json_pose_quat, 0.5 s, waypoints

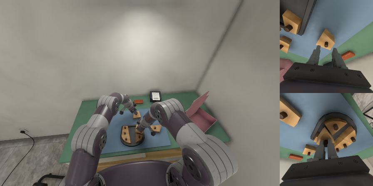R 412 -47 108, 22 24 -94, -75 66 -1, 14. L 583 -20 102, 15 -32 -94, 90 43 0, 40. Base. Camera 25 -9 869, 72 -8 -69, -11 -99 0
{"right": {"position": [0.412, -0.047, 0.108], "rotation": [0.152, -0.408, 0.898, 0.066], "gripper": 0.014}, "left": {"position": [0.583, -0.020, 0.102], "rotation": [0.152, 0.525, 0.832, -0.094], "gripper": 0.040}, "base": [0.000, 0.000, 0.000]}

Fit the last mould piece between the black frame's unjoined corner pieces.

{"right": {"position": [0.411, -0.051, 0.081], "rotation": [0.158, -0.404, 0.898, 0.067], "gripper": 0.000}}
